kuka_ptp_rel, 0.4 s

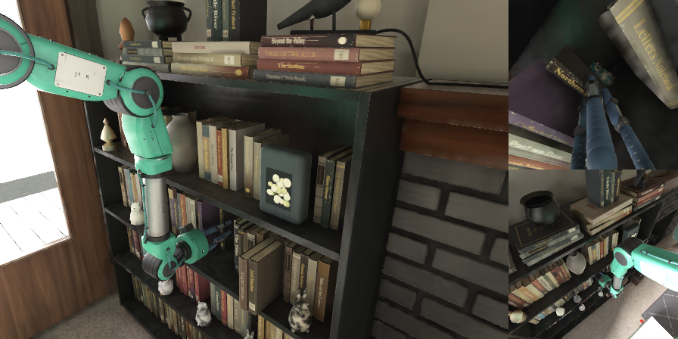R joints -2 76 24 83 -3 -90 0, 877 42 91, 100 8 -5, 8 -100 0, 32. Torso joints 247. Camera 162 -711 715, 71 61 -36, 65 -76 1

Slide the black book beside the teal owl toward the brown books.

PTP_REL {A1 -1.10, A2 0.08, A3 0.07, A4 -0.13, A5 2.62, A6 -0.14, A7 -0.03}
GRIP(21.8)
